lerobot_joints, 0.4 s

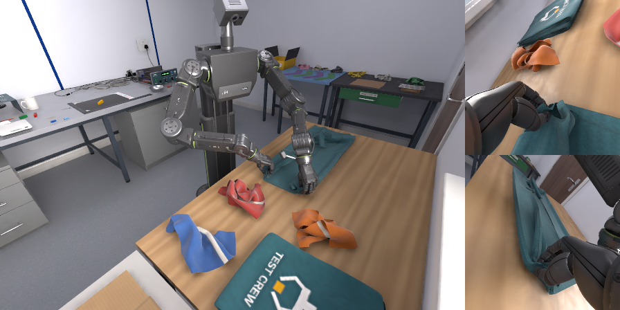R joints 41 39 -66 98 69 -46 -24, 471 -60 796, 3 9 -100, 35 93 9, 4, tips 14 35 102, 17 52 105, 3 52 105, -11 49 103, -23 49 92. L joints 60 2 -70 46 40 -52 32, 651 -6 794, -8 2 -100, -96 27 9, 1, tips 14 -36 102, 17 -50 105, 3 -50 105, -11 -46 103, -23 -47 92. Torso joints 726. Base. Camera 1101 -588 1412, -73 42 -54, 51 86 -3
{"right_j1.pos": 41.2, "right_j2.pos": 39.3, "right_j3.pos": -65.5, "right_j4.pos": 98.4, "right_j5.pos": 69.1, "right_j6.pos": -46.1, "right_j7.pos": -24.2, "right_grip.pos": 5, "right_thumb_x.pos": 14.0, "right_thumb_y.pos": 35.4, "right_thumb_z.pos": 102.4, "right_index_x.pos": 17.2, "right_index_y.pos": 51.6, "right_index_z.pos": 105.4, "right_middle_x.pos": 3.2, "right_middle_y.pos": 51.6, "right_middle_z.pos": 104.8, "right_ring_x.pos": -11.0, "right_ring_y.pos": 48.8, "right_ring_z.pos": 102.8, "right_little_x.pos": -23.2, "right_little_y.pos": 48.8, "right_little_z.pos": 92.1, "left_j1.pos": 59.9, "left_j2.pos": 2.4, "left_j3.pos": -70.2, "left_j4.pos": 45.5, "left_j5.pos": 40.0, "left_j6.pos": -52.4, "left_j7.pos": 31.6, "left_grip.pos": 2, "left_thumb_x.pos": 14.2, "left_thumb_y.pos": -36.1, "left_thumb_z.pos": 102.0, "left_index_x.pos": 17.4, "left_index_y.pos": -50.3, "left_index_z.pos": 105.3, "left_middle_x.pos": 3.1, "left_middle_y.pos": -50.0, "left_middle_z.pos": 105.0, "left_ring_x.pos": -11.1, "left_ring_y.pos": -46.0, "left_ring_z.pos": 102.8, "left_little_x.pos": -23.2, "left_little_y.pos": -46.6, "left_little_z.pos": 91.7, "t1.pos": 726.2, "forward.pos": 0.0, "left.pos": 0.0, "turn_left.pos": 0.0}

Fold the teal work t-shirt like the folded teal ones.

{"right_j1.pos": 41.7, "right_j2.pos": 39.3, "right_j3.pos": -65.6, "right_j4.pos": 99.2, "right_j5.pos": 68.1, "right_j6.pos": -46.9, "right_j7.pos": -23.0, "right_grip.pos": 0, "right_thumb_x.pos": 15.0, "right_thumb_y.pos": 49.4, "right_thumb_z.pos": 96.3, "right_index_x.pos": 17.3, "right_index_y.pos": 39.6, "right_index_z.pos": 101.3, "right_middle_x.pos": 3.3, "right_middle_y.pos": 46.6, "right_middle_z.pos": 102.7, "right_ring_x.pos": -11.0, "right_ring_y.pos": 45.8, "right_ring_z.pos": 101.8, "right_little_x.pos": -23.2, "right_little_y.pos": 47.2, "right_little_z.pos": 92.1, "left_j1.pos": 60.0, "left_j2.pos": 3.4, "left_j3.pos": -70.1, "left_j4.pos": 47.6, "left_j5.pos": 39.8, "left_j6.pos": -53.2, "left_j7.pos": 32.4, "left_grip.pos": 0, "left_thumb_x.pos": 14.9, "left_thumb_y.pos": -49.5, "left_thumb_z.pos": 96.1, "left_index_x.pos": 17.4, "left_index_y.pos": -37.5, "left_index_z.pos": 101.5, "left_middle_x.pos": 3.4, "left_middle_y.pos": -44.8, "left_middle_z.pos": 102.9, "left_ring_x.pos": -10.9, "left_ring_y.pos": -44.8, "left_ring_z.pos": 102.4, "left_little_x.pos": -23.2, "left_little_y.pos": -45.6, "left_little_z.pos": 91.7, "t1.pos": 725.9, "forward.pos": 0.0, "left.pos": 0.1, "turn_left.pos": 0.0}
